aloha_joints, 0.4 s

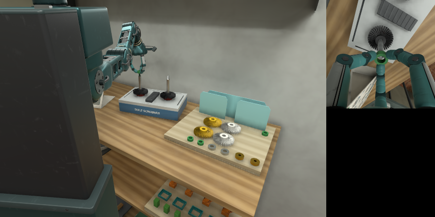R joints 0 80 39 -12 -82 -163, 733 -20 1033, -1 0 -100, -95 32 1, 21, tips 0 -18 151, 18 10 151, -15 9 151. Torso joints 557. Base. Camera -393 -259 1366, 89 8 -45, 9 -100 0
[-0.005, 1.395, 0.688, -0.216, -1.423, -2.853, 0.14, 0.000, -0.018, 0.151, 0.018, 0.010, 0.151, -0.015, 0.009, 0.151, 0.557, 0.000, 0.000, 0.000]

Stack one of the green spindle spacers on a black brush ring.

[-0.005, 1.290, 0.746, -0.217, -1.375, -2.843, 0.04, 0.000, -0.002, 0.143, -0.006, -0.002, 0.137, 0.008, -0.003, 0.136, 0.557, 0.000, 0.000, 0.000]
